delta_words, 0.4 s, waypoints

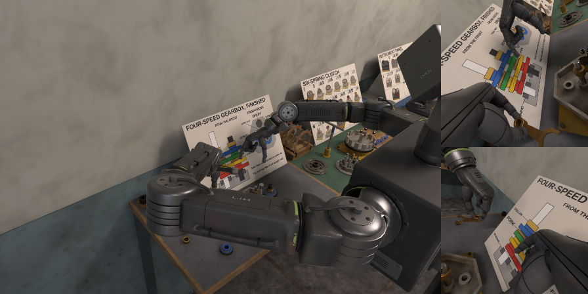R 132 673 906, -8 91 -41, -98 0 19, 48, tips 13 -2 105, 13 81 105, 6 36 62, -9 34 55, -18 33 50. L 1 692 788, 0 100 -1, -12 -1 -99, 6, tips 13 -26 104, 13 -51 106, 6 -38 54, -8 -35 48, -18 -35 44. Base. Camera 825, 2 57 82, 100 -3 0

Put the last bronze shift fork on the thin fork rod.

R right 0 open 1t500500500i500500500m500501499r500500500l500500500 L right 90 up 15 away 31 cw 9 close 6t500492497i501508497m500500500r500500500l500500500 B500500500
